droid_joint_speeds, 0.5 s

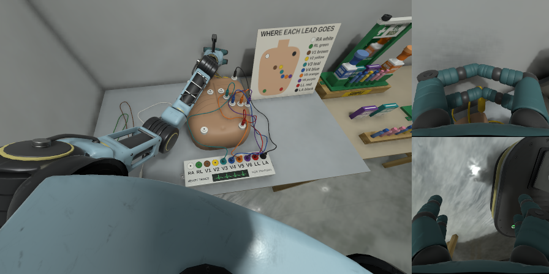R joints -43 7 0 58 -163 18 75, -51 -291 428, -5 0 -100, -5 100 0, 112, tips 19 -66 131, 19 66 131, -19 66 131, -19 -66 131. L joints 39 -1 -11 64 -22 -35 119, 771 199 941, 94 10 -31, 11 -99 0, 0, tips 19 2 108, 19 -7 111, -19 -4 106, -19 9 105. Torso joints 678. Base. Head 20 62. Camera 112 21 1359, 44 16 -88, 33 -94 0

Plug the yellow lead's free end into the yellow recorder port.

[0.00, 0.00, 0.00, 0.00, 0.00, 0.00, 0.00, 0.00, 0.000, 0.000, 0.000, 0.000, 0.000, 0.000, 0.000, 0.000, 0.000, 0.000, 0.000, 0.000, -0.16, 0.19, 0.01, 0.27, 0.28, -0.05, -0.16, 1.00, 0.000, 0.000, 0.000, 0.000, 0.000, 0.000, 0.000, 0.000, 0.000, 0.000, 0.000, 0.000, 0.000, 0.000, 0.000, 0.000, 0.00, 0.00]
